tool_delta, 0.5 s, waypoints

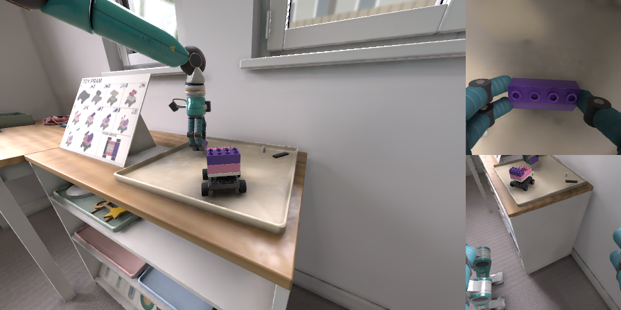R 402 -84 -71, -51 52 68, 78 -5 62, 126, tips 0 -75 146, 12 74 147, -12 74 147. L -110 156 503, 0 100 6, 5 -6 100, 57, tips 0 38 145, 12 -37 147, -12 -37 146. Base. Head 38 22. Camera 211, 0 38 93, 100 0 0

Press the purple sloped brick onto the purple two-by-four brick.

R500500500 L476455409461500557485t500473493i500523495m500522496 B500500500
